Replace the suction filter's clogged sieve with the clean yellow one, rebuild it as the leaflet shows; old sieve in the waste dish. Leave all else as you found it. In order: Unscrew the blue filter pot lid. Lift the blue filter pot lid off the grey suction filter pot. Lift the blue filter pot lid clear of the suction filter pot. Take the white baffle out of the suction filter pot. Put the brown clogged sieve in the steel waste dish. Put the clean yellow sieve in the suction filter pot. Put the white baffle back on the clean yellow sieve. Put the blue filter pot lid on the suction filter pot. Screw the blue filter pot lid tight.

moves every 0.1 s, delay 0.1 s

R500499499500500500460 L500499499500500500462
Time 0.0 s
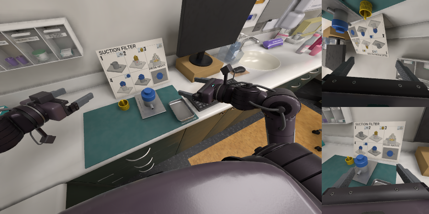C553 R531581342434535567571498571110e600608249 L421572323521532592402500522110e394606215

R496500502499501499460 L503502502497502506500e481481500
R490502506497502498460 L506506506492506516500e456452503
R486503510495503497500 L507508508490508520500e451438509
R484503512494504496500 L507509509490509519500e462440514
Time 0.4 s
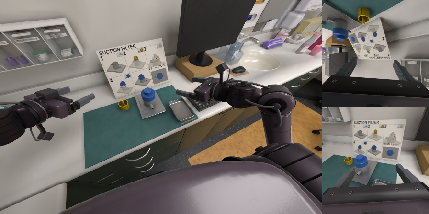C553 R526582346438541567573499568087e603605257 L424574326520547586407481532075e380589217

R484503511494504496460 L506509509490509517500e476452522
R485503510495504496460 L505508508491509516500e490471533
R484503511495504496470 L507508508491510515500
R482502511494504496500 L509508509491511515500e503488543
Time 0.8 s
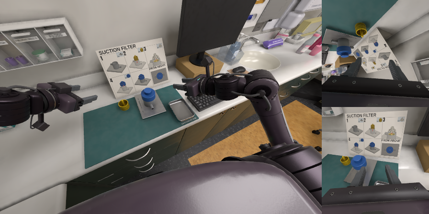C553 R520583351444549567577500564037e608593273 L426578330518561577417467546072e374575230

R483503512494505496500e502463544 L510508511490511515500e502476537
R484504512494505495500e493470542 L509509511490511514500e499465531
R484504512493505495500e477486543 L509509511490512514500e499460529
R480503512493504495500e465493545 L511511513489515516500e505457532
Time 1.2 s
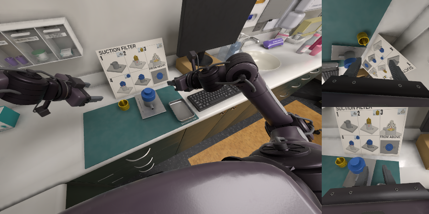C553 R511586358454561565582501557036e605582292 L431583336515577562439458567072e374562244

R477504513493504495500e469480542 L512513515487518516500e512455537
R478503513493505495500e477465537 L513514517485521517500e520453541
R483502511494505496500e483463528 L515516519482526518500e532450547
R489501507496503497500e487473518 L516518519479530518500e545448550
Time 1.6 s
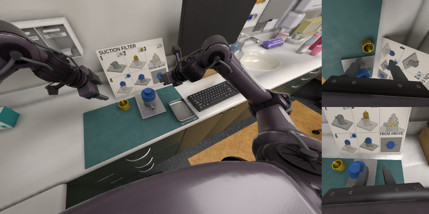C553 R503587363463570562586500551036e595570307 L437590344509593535478467592072e384541261

R496500502498501498500e493487509 L515517517478532516500e557451549
R500499499 L512513514479531513500e565458543
L508509509481527509500e565469534
L504504505486520505500e554482524
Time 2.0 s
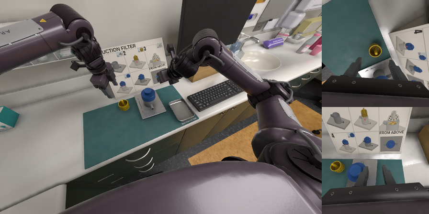C553 R502588364465571561586500550036e592566309 L441596350502600506520494598072e409522278

L501501501494510502500e530493512
hold
hold
hold
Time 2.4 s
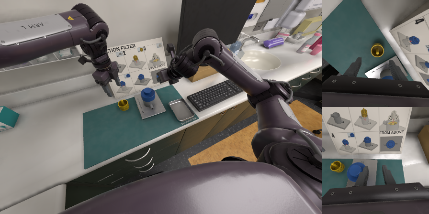C553 R502587364464571561586500551036e593566309 L442596351500600500529500596072e416520281

hold
hold
R500499498 L501500497
R500499497
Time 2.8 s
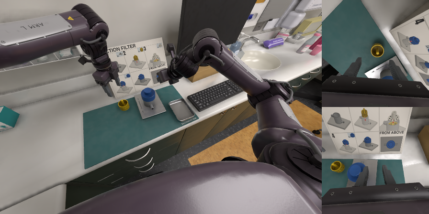C553 R502587363464571561586500551036e593566309 L442596350500600500529500596072e416520280

hold
hold
hold
B500498499
B499489497
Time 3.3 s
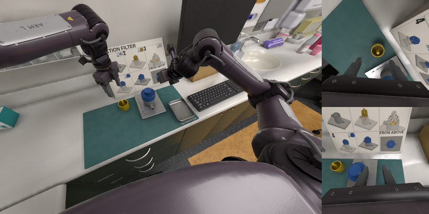C553 R502587363464571561586500551036e593566309 L442596350500600500529500596072e416520280

B497476494
B495463490
B493455487
B493451487
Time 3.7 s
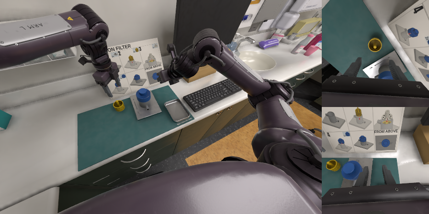C553 R503587363465571561586500550036e595566309 L443596350500600500529500596072e417520281

B494454488
B495461490
B496473493
R494498498 B498487496
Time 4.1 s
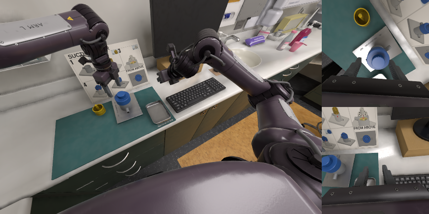C553 R501587363464571561586500551036e590566309 L441596350499600500529500596072e413520280

hold
hold
hold
hold
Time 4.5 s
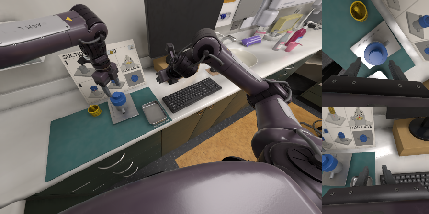C553 R502587363465571561586500551036e593566310 L442596350500600500529500596072e416520280

hold
hold
hold
hold
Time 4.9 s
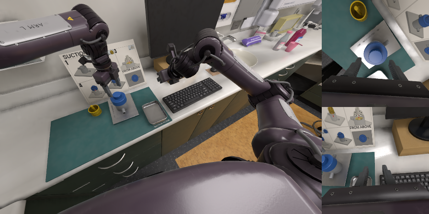C553 R502587363464571561586500551036e592566309 L442596350500600500529500596072e415520280

hold
L499505499e504501502
L500512500e505500502
L500516500e504501502
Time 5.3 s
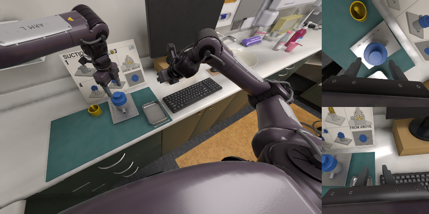C553 R502587363464571561586500551036e593566309 L442598350500600500529500596072e416519281

L499517499500500500486e503502502
L499515498e503503503
L499512498e503503503
L500507498
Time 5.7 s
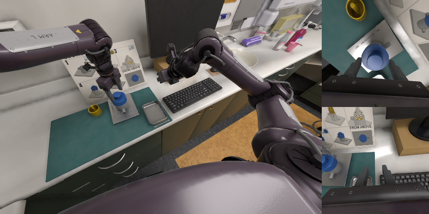C553 R502587363464571561586500551036e593566309 L442605351500600500529500596061e416520281

hold
hold
L499499498500500500460
L499500498500500500460
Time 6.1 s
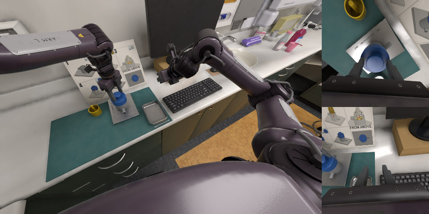C553 R502587363464571561586500551036e593566309 L442606351500600500529500596051e416520281

L499500499501500500460e504499501
L499501500501500500490
L499501500501500500490
L499501499501500500490
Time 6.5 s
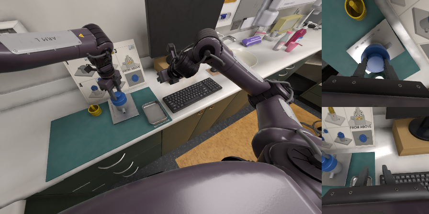C553 R502587364464571561586500551036e593566309 L442606351500600500529500596043e417519281

hold
hold
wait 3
L499500500501488500500
L499500500501473500500
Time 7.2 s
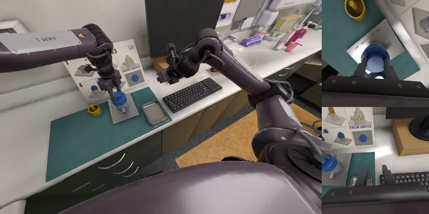C553 R502587364464571561586500551036e593566309 L442606351499600500523500597043e417519281

L499500499501459499500e499504502
L500500499501449499500
L500500499500445500500e502504503
L500500499500445500500e504500502
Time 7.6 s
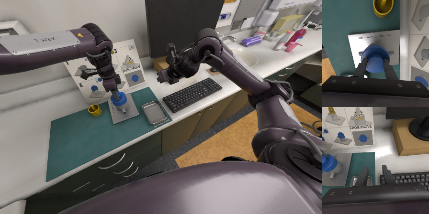C553 R502587364464571561586500551036e593566309 L441606351500600500446500584043e416521281

L500500500500445500500e504502502
L500500500501446500500e502503502
L500500500501446500500e503500501
L500500500501446500500
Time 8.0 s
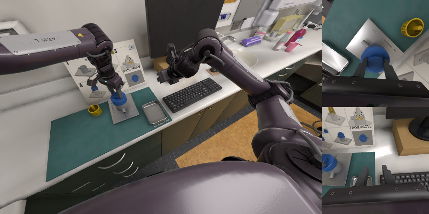C553 R502587364464571561586500551036e593566310 L442606351500600500404500527043e416520281

L500500500501446500500e501503502
L500500500501446500500e503499501
L499500500501446500500e502501501
L499500500501446500500e501502501
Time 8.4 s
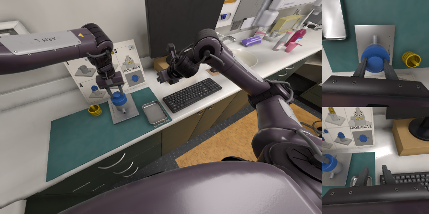C553 R502587364464571561586500551036e593566310 L442606351500600500414500448043e416521281

L499500500501446500500e502500501
L499500500501446500500e502502502
L499500500501446500500e501503502
L499500500501445500500e502501501
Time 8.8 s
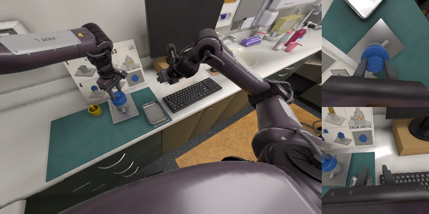C553 R502587364464571561586500551036e593566309 L442606351500600500479500402043e416521281

L499500500501445500500e501502501
L499500499501446500500e501502502
L499500499501446500500e502500501
L499500499501446500500e502502502
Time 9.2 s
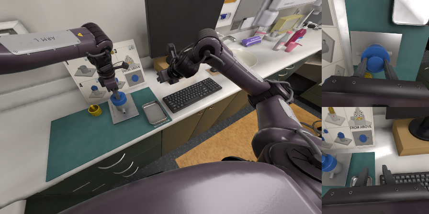C553 R502587364464571561586500551036e593566309 L442605351500600500566500425043e416520281

L499500499501446500500e502503503
L499500499501446500500e502501502
L499500499500446500500e502503502
L499500499500447500500e502503502
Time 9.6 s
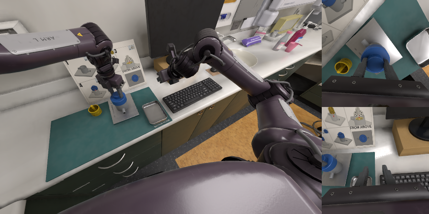C553 R502587364464571561586500551036e593566309 L442605351500600500599500486043e416520281

L499500499500456500500
L500500499500468500516
L500500499500482500500
hold
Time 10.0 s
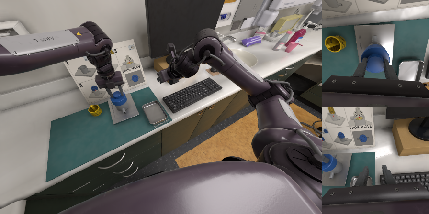C553 R502587364464571561586500551036e593566309 L442605351500600500593500536043e416522282

hold
L500500498500500500500
hold
L499499498
